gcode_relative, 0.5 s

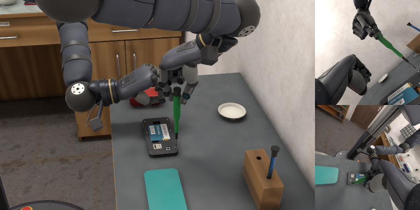R 501 -149 1029, 2 9 -100, -94 34 1, 1, tips 16 37 124, 16 62 125, 7 45 63, -10 43 56, -22 42 51. L 490 -36 961, 83 26 -49, -51 2 -86, 0, tips 21 -44 81, 17 -48 124, 6 -44 74, -10 -40 66, -23 -38 60. Base. Camera 509 -868 1489, -6 83 -56, 100 7 -1

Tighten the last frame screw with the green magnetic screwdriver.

T1 G91 G1 X-3.1 Y-0.6 Z-0.2 A-0.2 B0.1 C-43.1 S0.0
